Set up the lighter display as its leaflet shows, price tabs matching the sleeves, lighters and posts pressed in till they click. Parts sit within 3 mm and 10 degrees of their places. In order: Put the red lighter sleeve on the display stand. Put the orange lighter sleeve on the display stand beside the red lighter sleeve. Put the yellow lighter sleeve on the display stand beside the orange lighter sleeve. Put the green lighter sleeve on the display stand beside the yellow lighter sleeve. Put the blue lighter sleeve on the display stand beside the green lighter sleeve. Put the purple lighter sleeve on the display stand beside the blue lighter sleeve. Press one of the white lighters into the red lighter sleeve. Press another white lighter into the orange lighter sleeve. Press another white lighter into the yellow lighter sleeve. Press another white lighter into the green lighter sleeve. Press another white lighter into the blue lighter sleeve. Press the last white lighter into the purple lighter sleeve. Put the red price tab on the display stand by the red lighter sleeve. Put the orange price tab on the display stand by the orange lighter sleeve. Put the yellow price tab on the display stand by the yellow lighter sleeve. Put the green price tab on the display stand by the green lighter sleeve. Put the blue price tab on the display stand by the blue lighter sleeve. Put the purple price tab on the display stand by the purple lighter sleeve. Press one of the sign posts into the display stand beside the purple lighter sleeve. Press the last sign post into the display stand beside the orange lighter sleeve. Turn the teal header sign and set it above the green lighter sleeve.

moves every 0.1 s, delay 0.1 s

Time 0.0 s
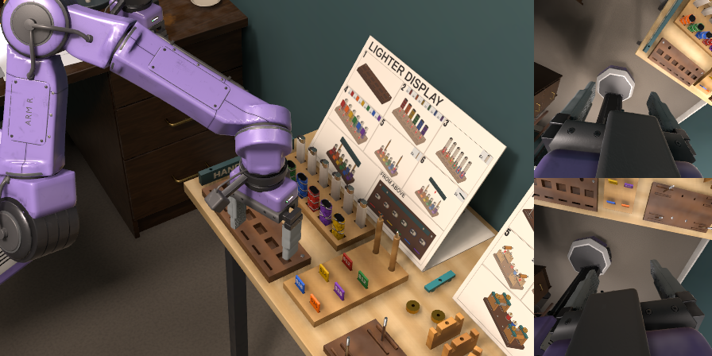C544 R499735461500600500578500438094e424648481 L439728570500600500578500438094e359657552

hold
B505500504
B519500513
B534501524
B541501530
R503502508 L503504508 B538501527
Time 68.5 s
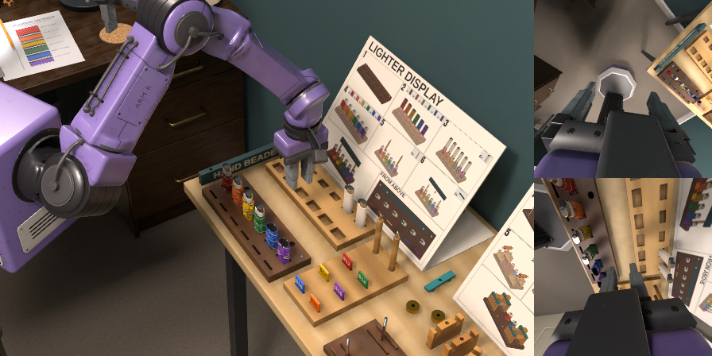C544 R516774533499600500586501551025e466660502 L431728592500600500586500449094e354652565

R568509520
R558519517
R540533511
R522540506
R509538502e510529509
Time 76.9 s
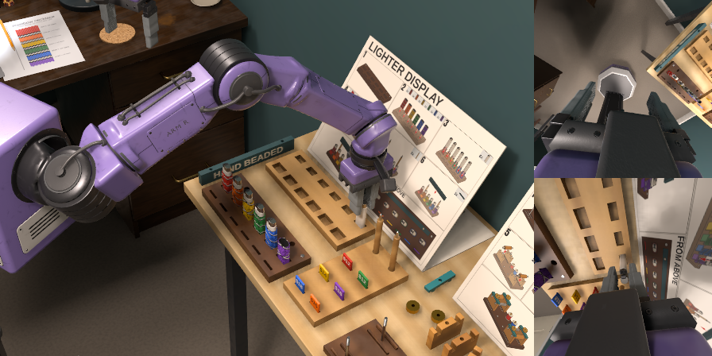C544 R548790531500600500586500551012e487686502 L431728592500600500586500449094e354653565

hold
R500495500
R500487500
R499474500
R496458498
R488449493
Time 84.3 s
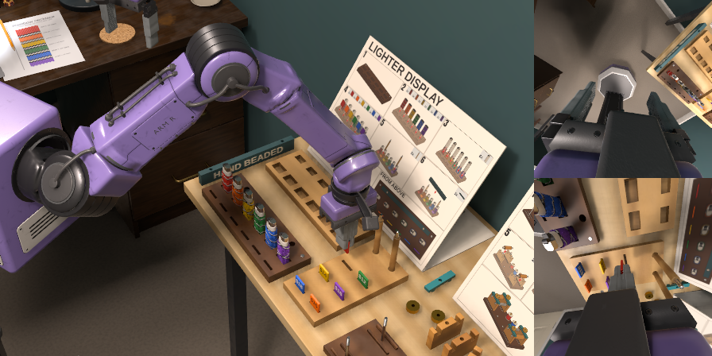C544 R536784505501600500586499551003e482667487 L431728592500600500586500449094e354652566

R436483531
R432492535e458477522
R431497537
R432499540
R434500544
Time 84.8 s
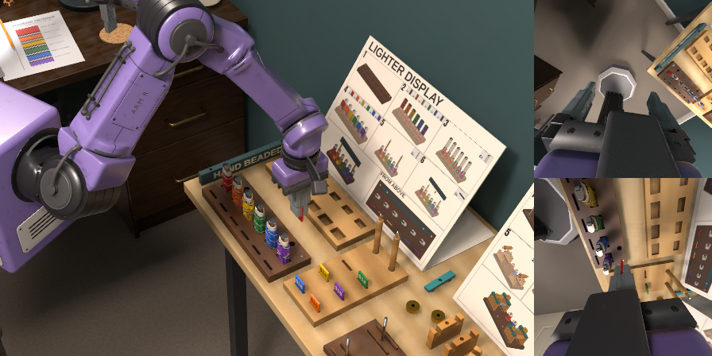C544 R513776517501600500586499551003e466655493 L431728592500600500586500449094e354652565

R436500547
R439500550
R441501553
R444507553e465507531
R447518552e470515535
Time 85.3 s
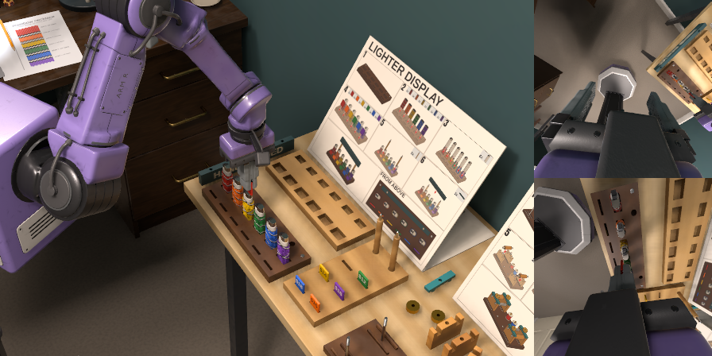C544 R489776535501600500586499551003e451653503 L431728592500600500586500449094e354652565

R455532545e481523538
R465545534e495530538
R478549522e505532533
R488545512501500500500e510529526
R494533505
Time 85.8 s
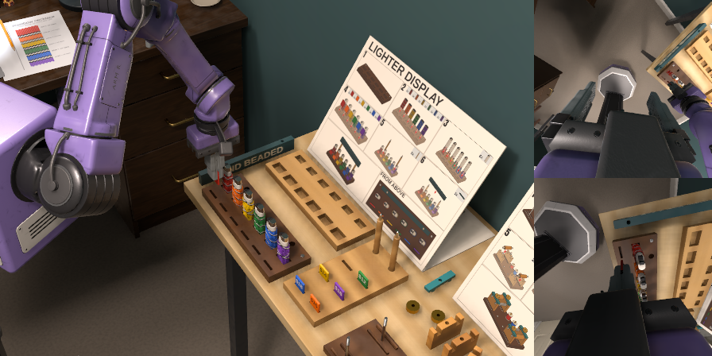C544 R473787551500600499586500551003e444661518 L431728592500600500586500449094e354652565

R497519502
hold
hold
hold
hold
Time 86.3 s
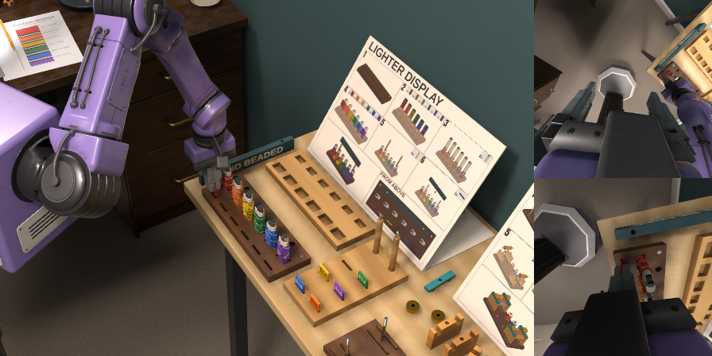C544 R471796553501600500586499551003e446667522 L431728592500600500586500449094e354652565

R500501500
R500502499
R500503499
R500505499
R500507500
R500508500
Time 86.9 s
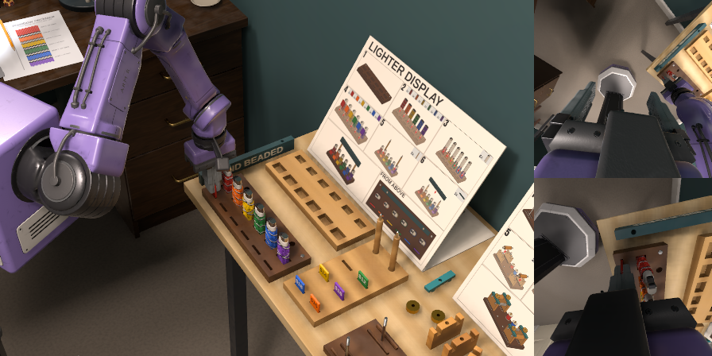C544 R471797552501600500586499551003e447667522 L431728592500600500586500449094e354652565

R500508500
R500507500
R500507500
hold
hold
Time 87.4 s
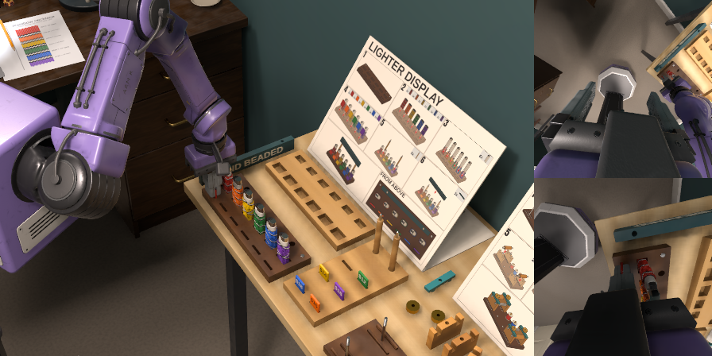C544 R471800552501600500586499551003e448669523 L431728592500600500586500449094e354652565

hold
R500500500500500500511
hold
hold
R500492498
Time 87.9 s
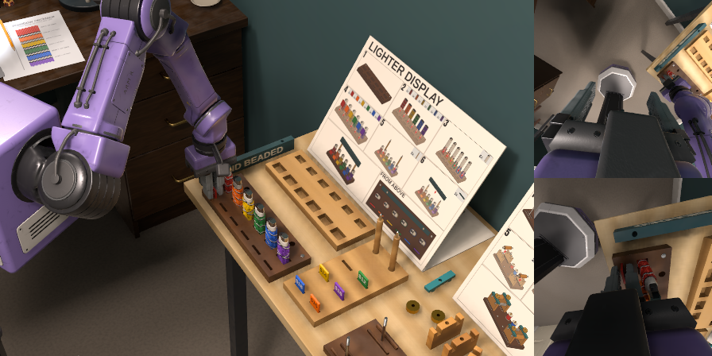C544 R471800552500600500586500551014e448670524 L431728592500600500586500449094e354652565

R501480496
R507468484
R514461469
R522466452
R528477441
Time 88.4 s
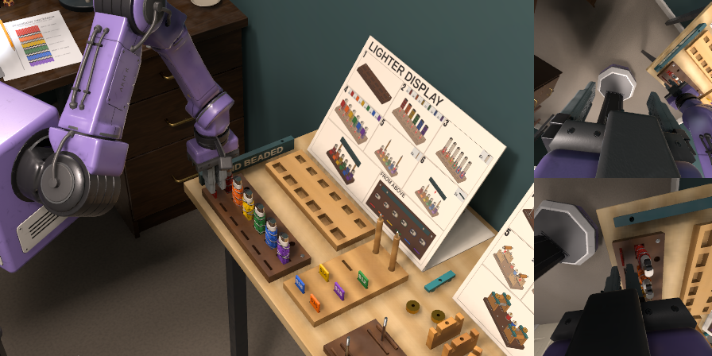C544 R473792549501600500586499551014e447663518 L431728592500600500586500449094e354652565

R532488434
R534496431
R536499431
R538500431e531495463
R541500433
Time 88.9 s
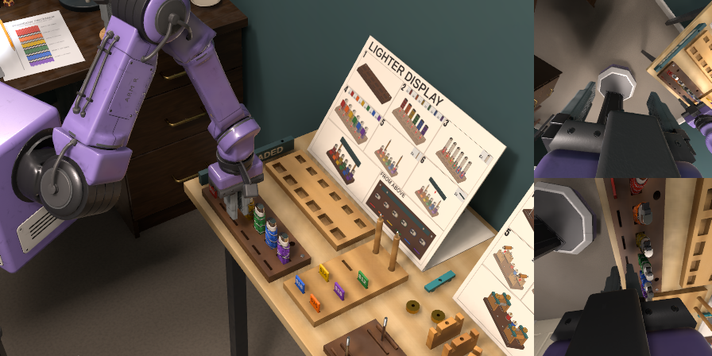C544 R487786522500600501586499551014e458655502 L431728592500600500586500449094e354652565

R545500434
R548501436
R551501438
R553503440
R553507442
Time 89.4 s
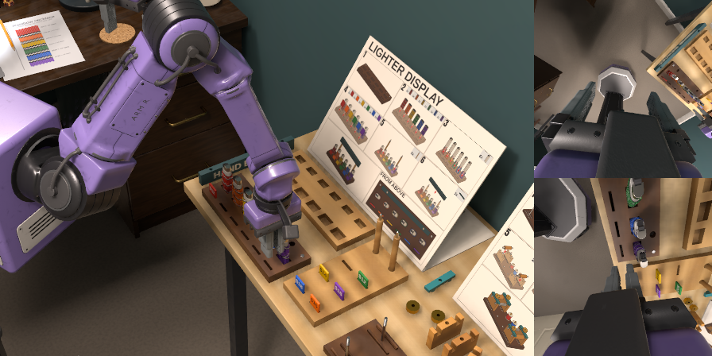C544 R505786497500600501586500551014e470655486 L431728592500600500586500449094e354652566

R549518448
R541530456
R530536468
R518535480
R509525490
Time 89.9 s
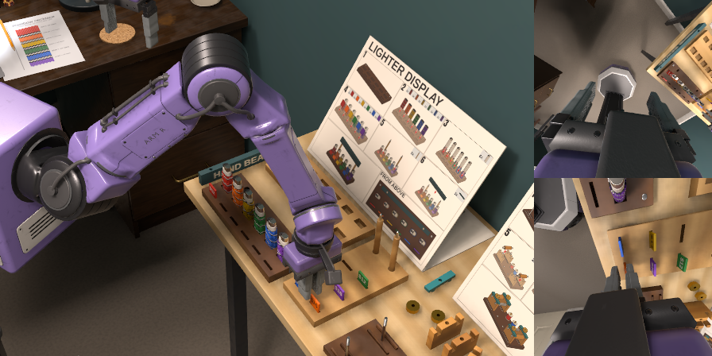C544 R521795480499600501586500551014e482664473 L431728592500600500586500449094e354652565

R504514496
hold
hold
hold
R500501500500500500486
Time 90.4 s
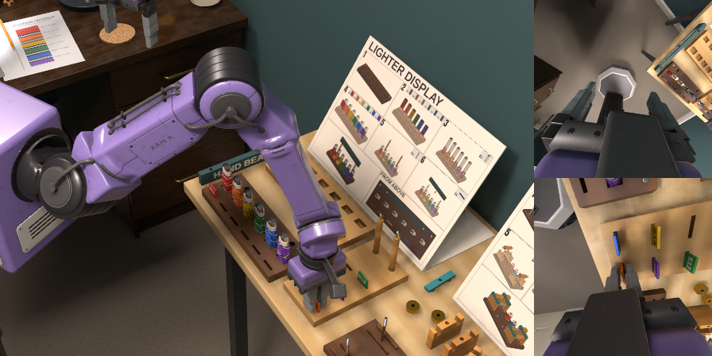C544 R522800478500600500586500551014e487669472 L431728592500600500586500449094e354652565

hold
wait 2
R500500500
R500494500
R500485500
R499470500e482479502
